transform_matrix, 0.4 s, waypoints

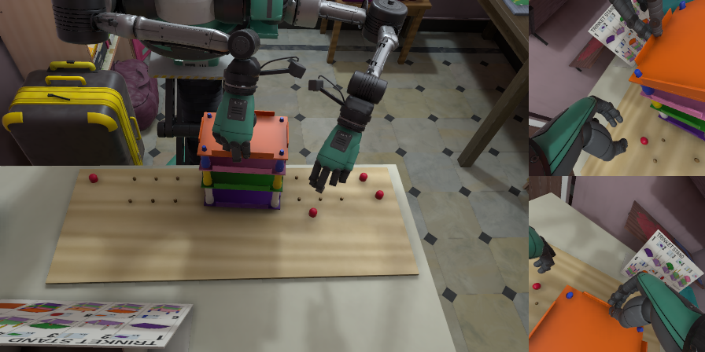R 492 152 239, -14 -1 -99, 98 -14 -14, 0, tips 15 40 124, 24 52 126, 7 53 125, -10 43 56, -22 41 51. L 501 334 164, 0 0 -100, -87 50 0, 29, tips 15 -25 124, 24 -69 126, 6 -69 125, -10 -40 66, -21 -39 60. Camera 1029 158 862, -60 5 -80, 2 100 5
right matrix: 0.137 0.980 -0.142 0.492 0.990 -0.139 -0.007 0.152 -0.026 -0.140 -0.990 0.239; gripper: 0.000; thumb: 0.015 0.040 0.124; index: 0.024 0.052 0.126; middle: 0.007 0.053 0.125; ring: -0.010 0.043 0.056; little: -0.022 0.041 0.051
left matrix: -0.495 -0.869 -0.001 0.501 -0.869 0.495 -0.002 0.334 0.003 0.000 -1.000 0.164; gripper: 0.029; thumb: 0.015 -0.025 0.124; index: 0.024 -0.069 0.126; middle: 0.006 -0.069 0.125; ring: -0.010 -0.040 0.066; little: -0.021 -0.039 0.060

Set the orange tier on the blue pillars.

right matrix: 0.138 0.981 -0.134 0.492 0.990 -0.140 -0.006 0.151 -0.024 -0.132 -0.991 0.238; index: 0.025 0.051 0.125; middle: 0.007 0.052 0.125; ring: -0.010 0.042 0.056
left matrix: -0.495 -0.869 -0.002 0.502 -0.869 0.495 -0.002 0.334 0.003 0.000 -1.000 0.142; index: 0.024 -0.069 0.125; middle: 0.007 -0.069 0.125; ring: -0.010 -0.040 0.065
